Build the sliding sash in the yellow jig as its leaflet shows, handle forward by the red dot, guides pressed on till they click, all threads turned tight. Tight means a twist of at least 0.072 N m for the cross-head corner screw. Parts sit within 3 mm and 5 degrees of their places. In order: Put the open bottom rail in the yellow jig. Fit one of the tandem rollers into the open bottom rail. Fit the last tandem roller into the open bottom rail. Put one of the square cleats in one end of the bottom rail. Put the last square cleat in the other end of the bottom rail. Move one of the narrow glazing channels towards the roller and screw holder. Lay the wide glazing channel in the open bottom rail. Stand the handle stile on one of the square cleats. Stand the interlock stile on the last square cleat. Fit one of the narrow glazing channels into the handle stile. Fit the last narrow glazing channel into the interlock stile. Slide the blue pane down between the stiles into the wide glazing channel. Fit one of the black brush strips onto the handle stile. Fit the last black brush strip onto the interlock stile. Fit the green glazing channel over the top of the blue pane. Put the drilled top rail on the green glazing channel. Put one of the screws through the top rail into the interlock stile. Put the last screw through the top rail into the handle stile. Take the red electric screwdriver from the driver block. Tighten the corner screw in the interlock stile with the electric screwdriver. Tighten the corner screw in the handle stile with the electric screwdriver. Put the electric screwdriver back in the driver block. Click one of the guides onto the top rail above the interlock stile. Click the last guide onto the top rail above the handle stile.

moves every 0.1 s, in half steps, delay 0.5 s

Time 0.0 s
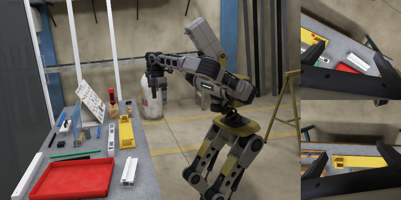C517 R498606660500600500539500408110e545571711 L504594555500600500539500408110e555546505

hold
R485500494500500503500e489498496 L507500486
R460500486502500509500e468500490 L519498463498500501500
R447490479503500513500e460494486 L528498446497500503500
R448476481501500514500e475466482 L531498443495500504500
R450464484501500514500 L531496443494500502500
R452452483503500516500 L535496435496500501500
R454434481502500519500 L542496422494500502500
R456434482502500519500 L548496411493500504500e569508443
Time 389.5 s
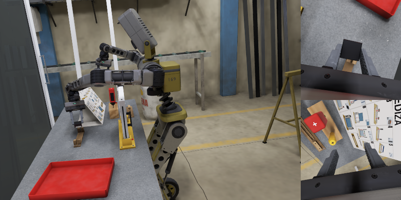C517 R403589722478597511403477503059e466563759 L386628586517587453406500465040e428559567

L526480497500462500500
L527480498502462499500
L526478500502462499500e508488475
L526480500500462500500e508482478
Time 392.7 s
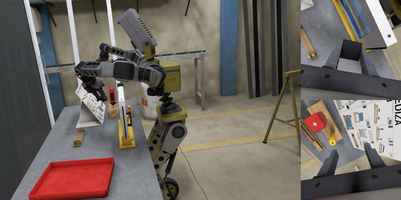C517 R403589722478597511403477503059e466563759 L426591585522587545590500456040e469543514

L517480496502464499500
L516482497502466499500
L513486497500472500500
L509490498500482500500
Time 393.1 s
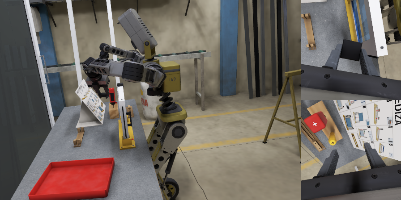C517 R403589722478597511403477503059e466563759 L430587584508587549599500483040e479544510

L504494499500490500500
hold
hold
hold
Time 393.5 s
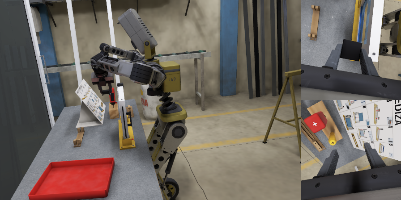C517 R403589722478597511403477503059e466563759 L433583583496586550600500508040e487546507

B495500500
B483500500
B469500500
B460500500
B461500500
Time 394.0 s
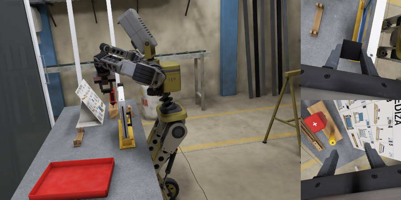C517 R403589722478597511403477503059e466563759 L434582583493586550599500513040e489547507

B473500500
hold
hold
hold
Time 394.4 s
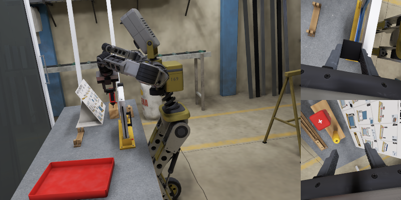C517 R412589723478597511403477503059e477563760 L442582585494586550599500513040e500547508

hold
hold
hold
L500516500
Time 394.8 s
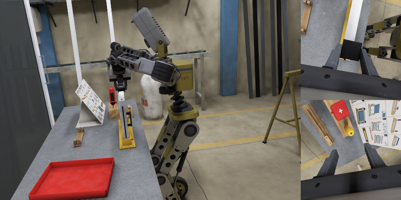C517 R422589724477597511403477503059e485563761 L452582586493586550599500513040e507547509

L502532499
L503536497
L502530499
L500518500
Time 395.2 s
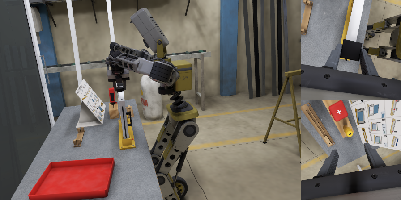C517 R421589724478597511403477503059e484563761 L452582586493586550599500513040e506547509

hold
L500500500
hold
L500502500
